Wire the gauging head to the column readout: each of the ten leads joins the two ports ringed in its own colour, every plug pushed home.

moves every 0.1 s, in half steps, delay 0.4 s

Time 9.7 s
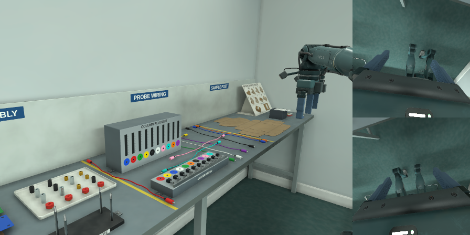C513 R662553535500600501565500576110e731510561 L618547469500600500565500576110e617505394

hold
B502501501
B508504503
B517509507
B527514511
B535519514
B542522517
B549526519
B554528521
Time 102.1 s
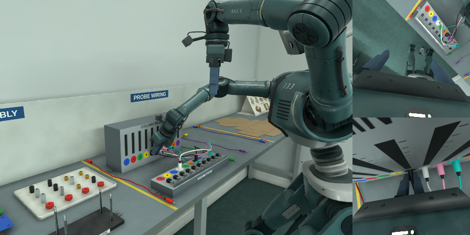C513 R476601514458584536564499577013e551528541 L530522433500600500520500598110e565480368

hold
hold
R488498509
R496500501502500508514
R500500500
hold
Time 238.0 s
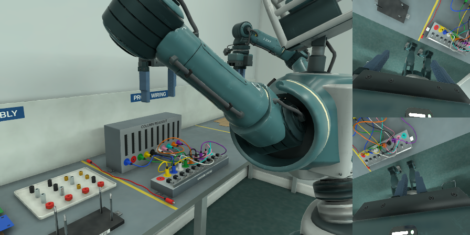C513 R566524500500600500577500564021e635495515 L488524412500600500554500584110e482487340

B507537439
B506535442
B506533446
B505530451
B505526456
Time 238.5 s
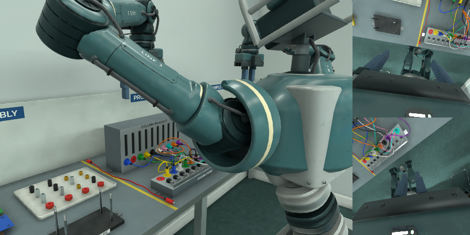C513 R573524491500600500590500545021e644495491 L477524424500600500572500569110e454487355

B504522462
B503519469
B502515476
B501510484
B501505492
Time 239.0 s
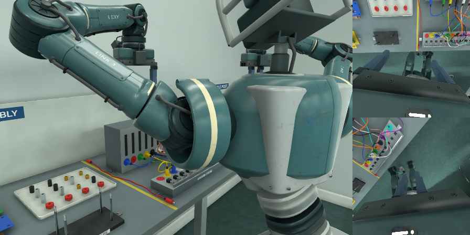C513 R577524483500600500596500528021e647495471 L470524435500600500584500555110e436487370

hold
hold
hold
L497502503500500500460
L478516518502500501460
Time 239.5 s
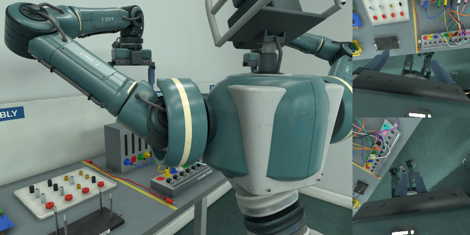C513 R578524481500600500598500521021e646495465 L468524439500600500587500549110e431487375

L456532535505498503460
L436548553507498502460
L422556565509498504460e485528514
L415562569511498503460e486528516
L413560569512498505460e489526520
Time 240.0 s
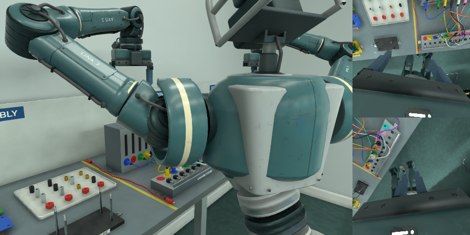C513 R578524481500600500598500521021e646495466 L465526441499600501587500550091e430489376

L414562571512498505466e490526525
L414562571510498506500e492524531
L414562571509498504500e493526537
L414560571512500505500e492536539
L414560571512500505500e493544541
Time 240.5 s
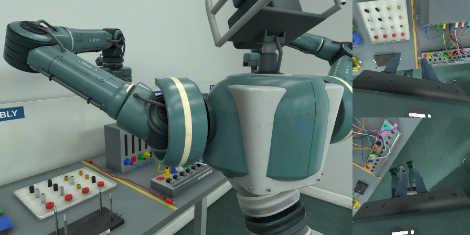C513 R578524481500600500598500521021e646495466 L445541458496599509586498551046e427496381

L413560569512498505500e498538546
L414562571512498505500e504534553
L416560571512498505500e509534558
L416562573512498505500
L422568573514498505500
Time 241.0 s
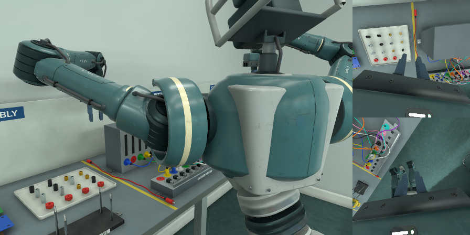C513 R578524481500600500598500521021e646495466 L423557476493598518585496552025e425505392

L443580573518498505500
L467592569523496508500
L494600562525496510500
L517598554525496508500
L524582541521498507500
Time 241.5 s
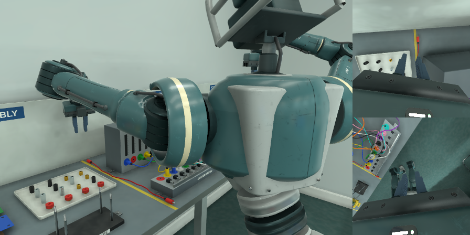C513 R578524481500600500598500521021e646495466 L402574494490596527585494553025e429517409

L522560529516498504500
L513530517511498501500
L506510507
hold
hold
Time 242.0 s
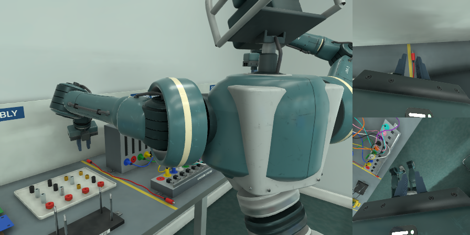C513 R578524481500600500598500521021e646495466 L402598508483588544584489554025e431529414

hold
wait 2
L504522501500502500500
L507544502498504501500
L507554504498504501500e512526515
L505542503e509520512
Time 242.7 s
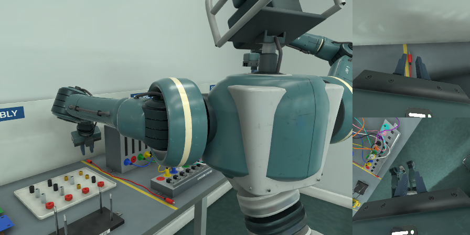C513 R578524481500600500598500521021e646495466 L403600509482587547583488554025e431530414

L502526499e506508509
Le502502501
hold
L500498500500500500475
hold
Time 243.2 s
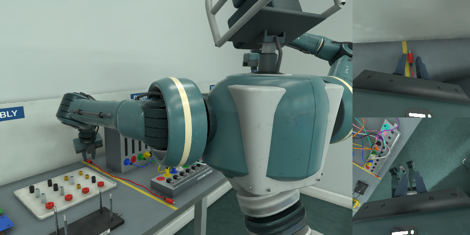C513 R578524481500600500598500521021e646495466 L405610510483587547584488553025e433534417

hold
L502502499
hold
hold
L496470495
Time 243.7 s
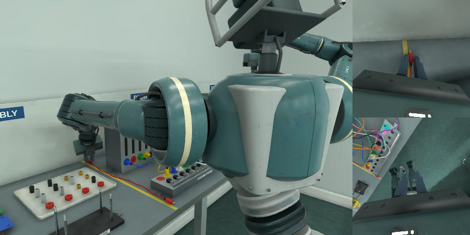C513 R578524481500600500598500521021e646495466 L405610510483587547584488553013e433534417

L488438485
L469414461
L462412436
L485404429498498501500
L518396435496496501500
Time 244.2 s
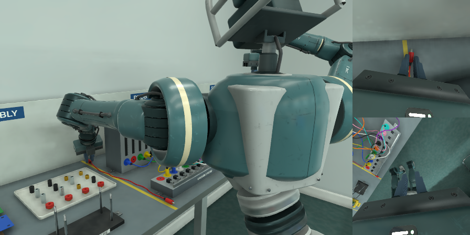C513 R578524481500600500598500521021e646495466 L404606509483587547584488553013e431531414

L542390441496494501500
L549388443496494501500
L551388445497494503500
L552388447495494504500
L554388446494494502500
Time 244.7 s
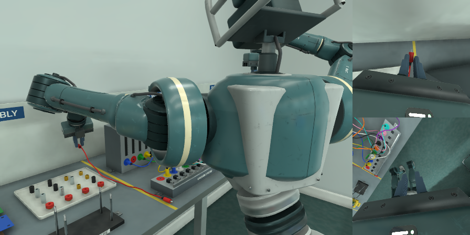C513 R578524481500600500598500521021e646495466 L402581494481587545583490554013e423516394

L552388447494494502500
L552388447497494503500
L552388447497494503500
L554388446496494501500
L554388446494494502500
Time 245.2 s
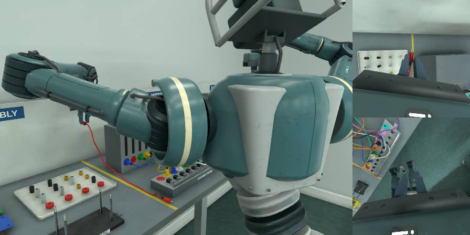C513 R578524481500600500598500521021e646495466 L415552479477588542581494559013e422506380

L559396449495494504500
L563416456497492503500e522454496
L561492488498492501500e515472508
L553570519498492501500e505496526
L548616539498494501500e498510540
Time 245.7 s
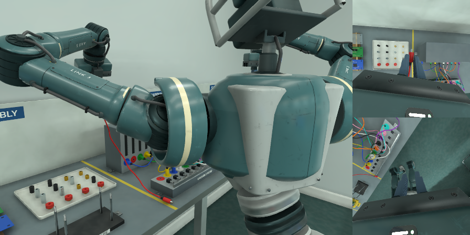C513 R578524481500600500598500521021e646495466 L428524465472588538578498563013e425498375

L546622541499494498500e500512548
L548620539499494498500e503510555
L548620539500494500500e507512564
L548618539500494500500e511514572
L548620539502494499500e517520578
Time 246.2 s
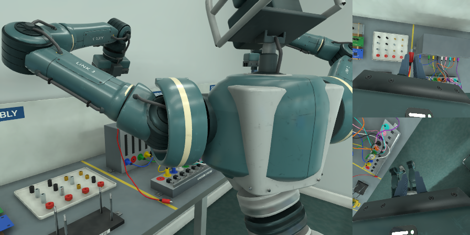C513 R578524481500600500598500521021e646495466 L442533466468588534573500568013e427495381

L546620539502494499500
L546618539500494500500
L545614537500494500500
L540608535
L531592529502496499500
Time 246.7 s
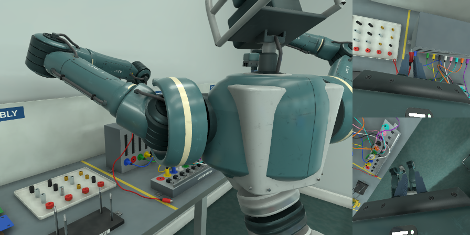C513 R578524481500600500598500521021e646495466 L455564476466588532569500573013e431500401

L520578521e525534547
L506564515
L499554511
L497534505500500500500
hold
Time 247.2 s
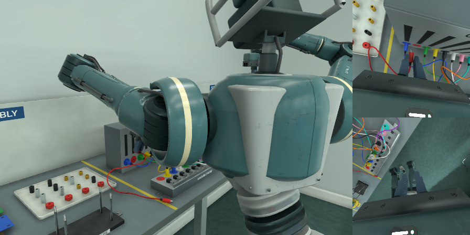C513 R578524481500600500598500521021e646495466 L465592485465588531565500576013e438511420

hold
hold
hold
hold
hold
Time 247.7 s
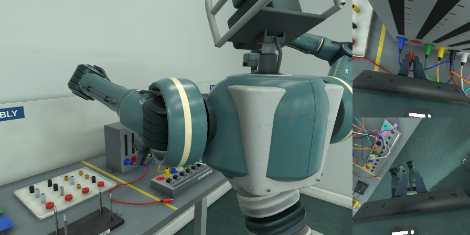C513 R578524481500600500598500521021e646495466 L465601486465588531565500576013e439515422

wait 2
L489500513
L480500526498502501500
L478500527
L482500519
L481500513
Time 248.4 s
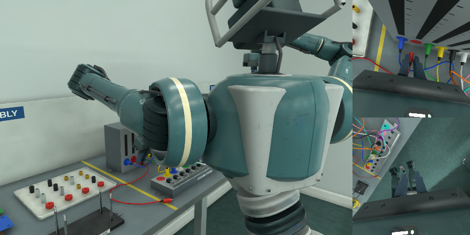C513 R578524481500600500598500521021e646495466 L465601487465588531565500576013e439515422

L474498519
L470500520502500501500
L472500520
L474500519
hold
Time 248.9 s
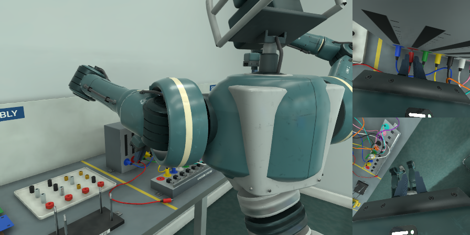C513 R578524480500600500598500521021e646495465 L461601491466589530566500575013e439516423

hold
hold
L488500509
L497498503506498507515
L498498501
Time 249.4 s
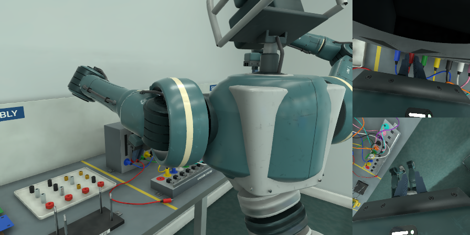C513 R578524480500600500598500521021e646495466 L460601492468590528567500575013e439516422

hold
L502500499
L504496499
L512474491
L519444485501498498496
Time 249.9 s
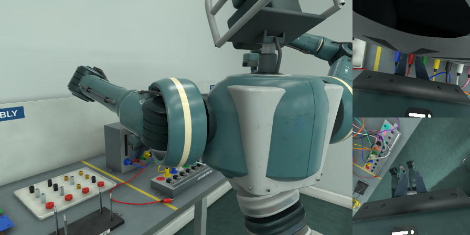C513 R578524481500600500598500521021e646495466 L459601493465589530566500575028e439516423

L522418482504490493500
L519406485507478486500
L512392491510458475500e491452465
L508388492513442465500
L512406484516430458500
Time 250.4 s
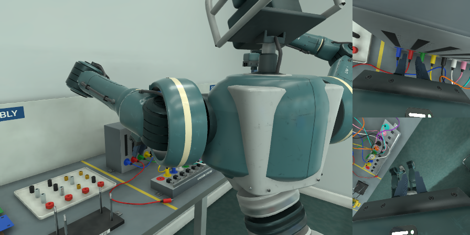C513 R578524481500600500598500521021e646495466 L463591490466589531564498577024e438511420

L517440472513426457500
L522472461509426458500
L526494451508424461500e480500466
L529506447505422459500e480502466
L530506448502422460500
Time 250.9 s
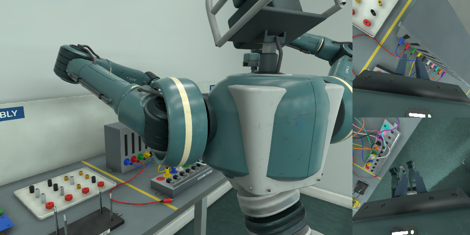C513 R578524481500600500598500521021e646495466 L466566485479594527513475596024e434502410

L530506448500422461500
L530508448496422462500
L529506447492422463500
L529506447490422463500e484506463
L530506448488422464500e486504462
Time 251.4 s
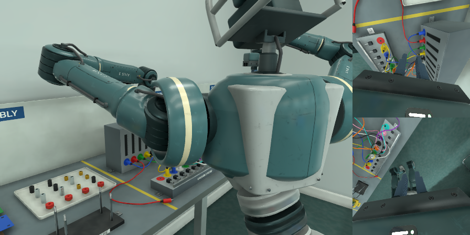C513 R578524481500600500598500521021e646495466 L474566472497597522441480578024e429504401

L530506448484422465500
L527504447480422466500
L527504447478422466500
L527504447475424468500
L530504448473424468500e490510461
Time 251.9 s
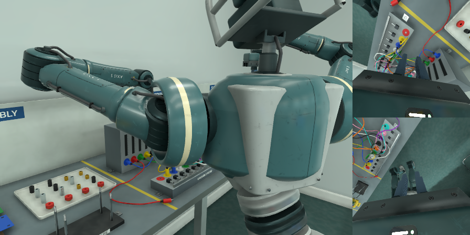C513 R578524481500600500598500521021e646495466 L481568458515597518403511521024e425506392

L530504448469424469500e492508463
L530504448467424470500e491512461
L528508449463428471500e489518459
L526518451461428471500e492522463
L522548461460430474500e491528474
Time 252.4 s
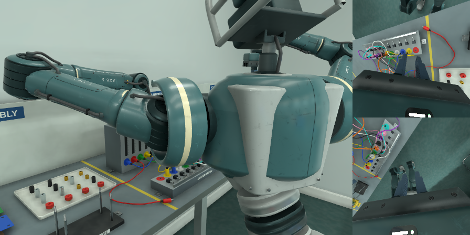C513 R578524481500600500598500521021e646495466 L489569445533594512421534450024e421509381

L517580471458434474500
L508606483461442478500e493552506
L502616493466452482500e493562514
L501602498472462487500e494552516
L502572499481474491500
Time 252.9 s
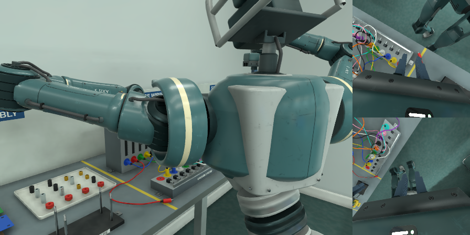C513 R578524481500600500598500521021e646495466 L495578434549587507477521405024e419516374

L500538500491486496500
hold
L500502500
L500500500
hold
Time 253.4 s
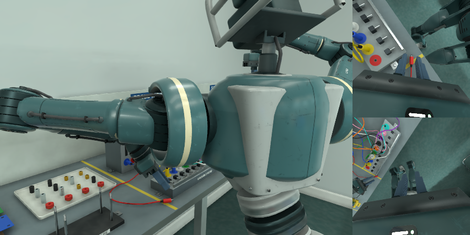C513 R578524481500600500598500521021e646495466 L496600433557582505508500400024e418527377

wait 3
L498522494498502501500
L499544488e499528502
L499552488499502498500
L498542494
L498524499500502500500
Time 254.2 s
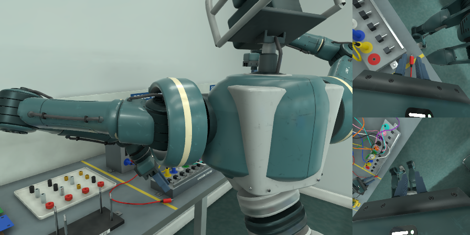C513 R578524481500600500598500521021e646495466 L496601433557582505508500400024e418527378

L500510500
hold
L500500500500500500477
hold
hold
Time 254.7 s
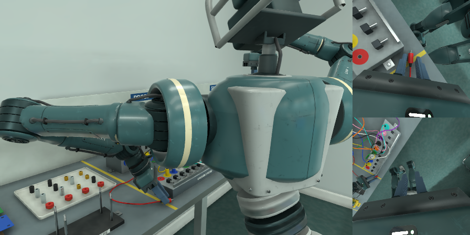C513 R578524481500600500598500521021e646495466 L495611431558582503506499400024e418532379

hold
hold
hold
L496468509
L492432517
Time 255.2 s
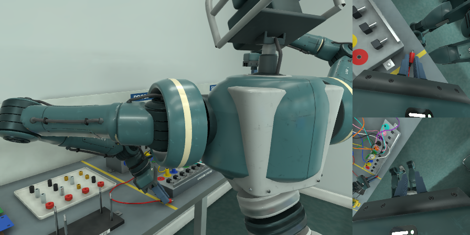C513 R578524481500600500598500521021e646495466 L495611431558582503506499400012e418532379

L494400516501500502500
L497388513504502505500
L499384525515508523500e504448505
L498392540528514542500e509428535
L498402554535522559500
L496414561537524569500
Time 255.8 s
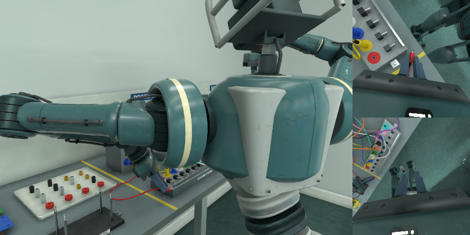C513 R578524481500600500598500521021e646495466 L494596434557582504506500400012e418527375

L493418566537526575500
L492424562534526578500
L491462550528526579500
L488510539522524581500e597430604
L486566525518524582500e619464631
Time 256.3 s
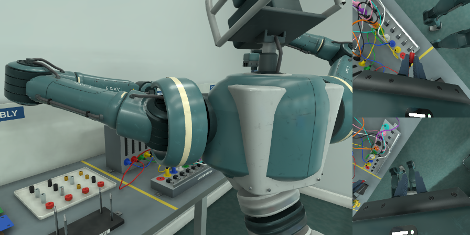C513 R578524481500600500598500521021e646495466 L493570446516596522484525405013e425504392

L485598512513520579500e624526653
L488604503510516568500e618566644
L494590502508512552500
L498574501505508532500
L499560498502504514500
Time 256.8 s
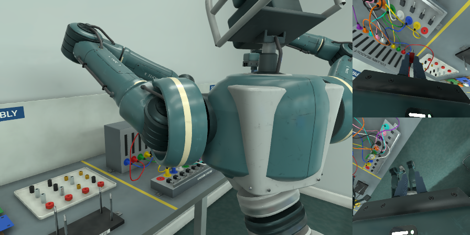C513 R578524481500600500598500521021e646495466 L490571456457578545446518418013e452492423

L499534498
L499512498498500501500
hold
L500500500
hold
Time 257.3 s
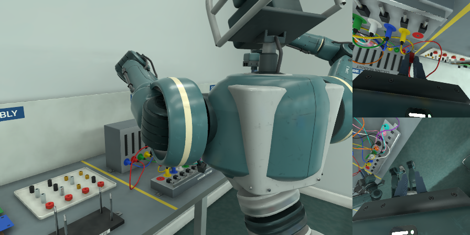C513 R578524481500600500598500521021e646495466 L488591457438558553436502423012e469508440

hold
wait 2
L499518496501500502500
L500536494503498503500
L500540494
L501532498
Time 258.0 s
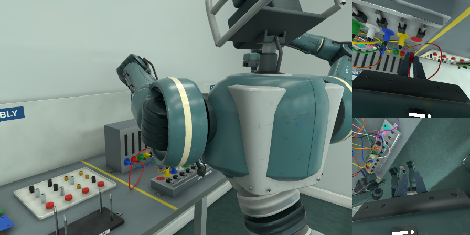C513 R578524481500600500598500521021e646495466 L488591457438558552436501423012e469508440

L500528500e512518507
L500528500e512514507
L500530500e499524504
L498532501e488532501
L498532501e487528499
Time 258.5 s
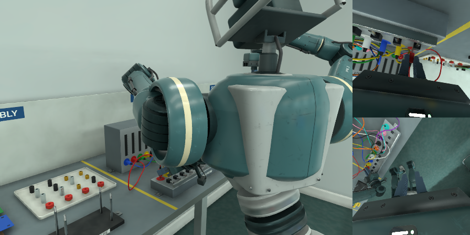C513 R578524481500600500598500521021e646495466 L488599456436556553437502422012e472515444

hold
hold
hold
L500512500
L500504500492500494515
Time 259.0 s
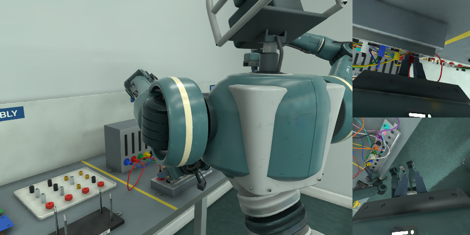C513 R578524480500600500598500521021e647495466 L488601456435553554437502422012e473519445

L499500498
hold
hold
L504498499
L518478489
L531454477
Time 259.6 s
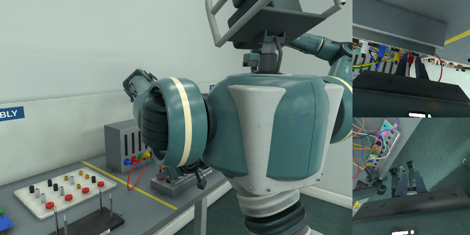C513 R578524481500600500598500521021e646495466 L488601455436556553437501422027e472518444

L531430475
L523410479e504436484
L513390488e511384466
L509378494e515352440
L507374496500500500500e505352418
